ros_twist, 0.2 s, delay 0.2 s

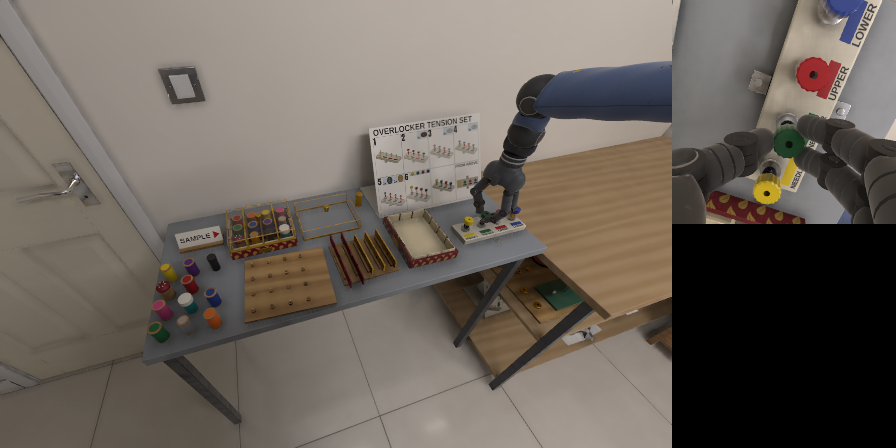R 832 -423 80, 1 0 -100, -79 -61 -1, 17, tips 0 -19 176, 15 20 178, -15 20 178. Base. Head 4 43. Camera 140 -1 655, 72 6 -69, 7 -100 -1

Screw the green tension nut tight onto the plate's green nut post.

twist: {linear: {x: 0.000, y: 0.002, z: 0.001}, angular: {x: 0.00, y: 0.00, z: 0.00}}
gripper: {position: 0.002}
thumb: {thumb_x: 0.000, thumb_y: 0.000, thumb_z: 0.000}
index: {index_x: 0.000, index_y: -0.006, index_z: -0.005}
middle: {middle_x: 0.000, middle_y: 0.000, middle_z: 0.000}
cmd_vel: {linear: {x: 0.000, y: 0.000}, angular: {z: 0.00}}
head: {pan: 0.00, tilt: 0.00}
